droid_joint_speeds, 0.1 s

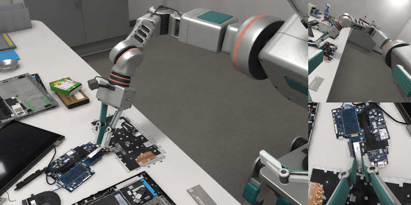R joints -40 112 80 114 -121 75 8, 716 -357 42, 46 15 -87, 33 -94 1, 15. L joints 73 31 -3 129 -90 89 -33, 505 108 274, -8 -99 -7, -96 6 27, 144. Torso joints 63. Camera 989 398 662, -44 -73 -53, -85 53 -2

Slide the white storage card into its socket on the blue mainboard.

[0.00, 0.02, -0.01, -0.02, 0.00, -0.01, 0.00, 0.92, -0.01, 0.00, 0.00, -0.01, 0.00, 0.00, -0.01, 0.00, 0.000]
